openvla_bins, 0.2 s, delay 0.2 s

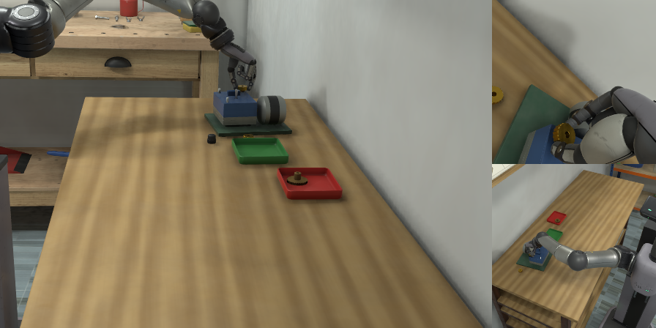R -10 -199 1887, -4 94 34, 99 7 -8, 10, tips 12 25 104, 13 56 106, 6 38 52, -8 36 47. Base. Camera 549, 4 -94 -34

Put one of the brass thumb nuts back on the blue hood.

128 128 128 125 205 157 0 128 128 128 128 128 128 128 128 128 128 128 128 128 128 128
